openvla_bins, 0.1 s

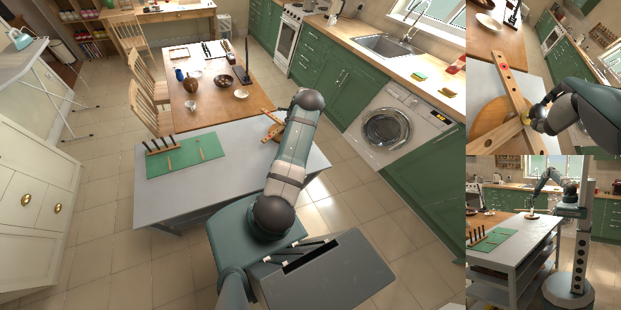R 371 -245 1050, 0 55 84, 38 -78 51, 18, tips 15 24 124, 16 69 125, 6 45 63. Base. Head -22 57. Camera 907, 0 -54 -84

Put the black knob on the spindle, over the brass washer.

128 129 130 128 128 128 8 128 128 128 128 128 128 128 128 128 128 128 128 128 128
